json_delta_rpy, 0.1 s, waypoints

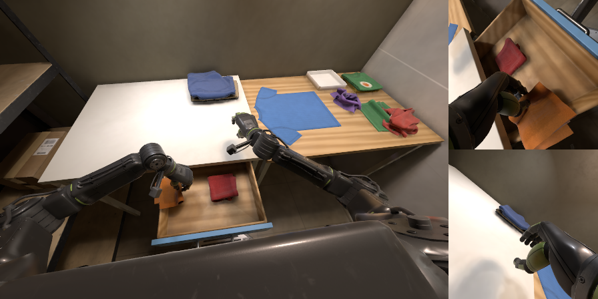R 528 -126 895, 52 9 -85, 84 14 53, 40, tips 14 19 124, 21 74 125, 4 74 126, -12 75 122, -28 77 109. L 343 141 777, 0 37 -93, 1 93 37, 3, tips 17 -40 123, 23 -59 126, 3 -57 125, -12 -51 121, -28 -53 109. Base. Head -8 55. Camera 94 -10 1375, 57 -8 -82, -14 -99 0

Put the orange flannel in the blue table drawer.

{"right": {"position": {"x": -0.1, "y": 0.6, "z": 0.1}, "thumb": {"thumb_x": 0.1, "thumb_y": 0.4, "thumb_z": 0.0}, "index": {"index_x": 0.0, "index_y": 0.1, "index_z": 0.0}, "middle": {"middle_x": 0.0, "middle_y": 0.1, "middle_z": 0.0}, "ring": {"ring_x": 0.0, "ring_y": 0.1, "ring_z": 0.0}, "little": {"little_x": -0.1, "little_y": 0.3, "little_z": 0.0}}, "left": {"position": {"x": 0.0, "y": -26.5, "z": -33.9}, "rotation": {"roll": -0.1, "pitch": -0.2, "yaw": 0.0}, "grip": 0.00, "thumb": {"thumb_x": 2.1, "thumb_y": -27.2, "thumb_z": -13.1}, "index": {"index_x": -2.6, "index_y": 17.9, "index_z": -7.1}, "middle": {"middle_x": 0.7, "middle_y": 8.5, "middle_z": -3.9}, "ring": {"ring_x": 0.1, "ring_y": -0.3, "ring_z": -0.3}, "little": {"little_x": 0.1, "little_y": -0.9, "little_z": 0.0}}, "base": {"forward": -0.3, "left": -0.4, "turn_left": 0.0}, "head": {"pan": 0.3, "tilt": -0.1}}
